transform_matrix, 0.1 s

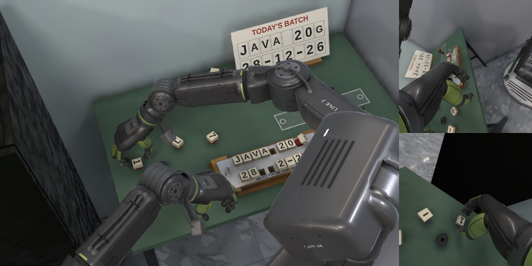R 610 -57 48, -1 -1 -100, 50 87 -2, 36, tips 15 21 124, 24 72 125, 7 72 125, -10 40 66, -21 39 59. L 325 -55 126, 1 0 -100, 30 95 0, 38, tips 15 -21 125, 24 -73 126, 6 -73 126, -10 -40 66, -21 -40 59. Base. Camera -29 304 1130, 43 -40 -81, -73 -68 -5
right matrix: -0.867 0.498 -0.011 0.610 0.498 0.867 -0.012 -0.057 0.004 -0.016 -1.000 0.048; gripper: 0.036; thumb: 0.015 0.021 0.124; index: 0.024 0.072 0.125; middle: 0.007 0.072 0.125; ring: -0.010 0.040 0.066; little: -0.021 0.039 0.059
left matrix: -0.954 0.299 0.006 0.325 0.299 0.954 0.002 -0.055 -0.005 0.003 -1.000 0.126; gripper: 0.038; thumb: 0.015 -0.021 0.125; index: 0.024 -0.073 0.126; middle: 0.006 -0.073 0.126; ring: -0.010 -0.040 0.066; little: -0.021 -0.040 0.059
base: 0.000 0.000 0.000

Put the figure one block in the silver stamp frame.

right matrix: -0.866 0.500 -0.011 0.609 0.501 0.866 -0.012 -0.058 0.003 -0.016 -1.000 0.039
left matrix: -0.954 0.299 0.006 0.325 0.299 0.954 0.002 -0.055 -0.005 0.004 -1.000 0.126; thumb: 0.015 -0.020 0.125; index: 0.023 -0.074 0.126; middle: 0.006 -0.074 0.126; little: -0.022 -0.040 0.058
